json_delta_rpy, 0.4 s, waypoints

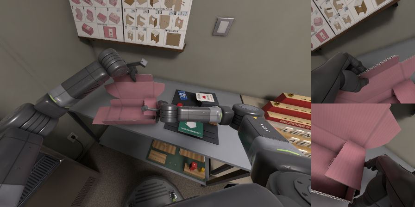R 479 -120 867, 18 12 -98, 94 -30 14, 96, tips 18 -10 123, 21 104 125, 4 107 125, -12 107 122, -28 104 102. L 595 -10 1055, 22 -16 -96, -95 17 -25, 0, tips 14 -39 124, 23 -51 124, 3 -52 125, -13 -52 123, -27 -50 109. Base. Head -12 44. Camera 93 -18 1381, 67 -15 -73, -21 -98 1

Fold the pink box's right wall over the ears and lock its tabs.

{"right": {"position": {"x": -10.1, "y": 15.2, "z": -1.4}, "rotation": {"roll": 0.2, "pitch": 0.1, "yaw": -11.5}, "thumb": {"thumb_x": -1.6, "thumb_y": -1.6, "thumb_z": 0.0}, "index": {"index_x": 0.7, "index_y": 3.4, "index_z": -1.4}, "middle": {"middle_x": -0.2, "middle_y": 0.4, "middle_z": 0.4}, "ring": {"ring_x": 0.1, "ring_y": -0.4, "ring_z": 0.0}, "little": {"little_x": 0.0, "little_y": 0.1, "little_z": 0.1}}, "left": {"position": {"x": 0.0, "y": 0.6, "z": -2.2}, "rotation": {"roll": 0.0, "pitch": 0.3, "yaw": 0.2}, "thumb": {"thumb_x": 5.3, "thumb_y": -35.7, "thumb_z": -19.2}, "index": {"index_x": -4.0, "index_y": 17.2, "index_z": -8.9}, "middle": {"middle_x": 1.0, "middle_y": 8.6, "middle_z": -4.9}, "ring": {"ring_x": 0.9, "ring_y": 6.2, "ring_z": -2.6}, "little": {"little_x": 1.7, "little_y": 1.9, "little_z": -0.9}}, "base": {"forward": 0.1, "left": 0.0, "turn_left": 0.0}}
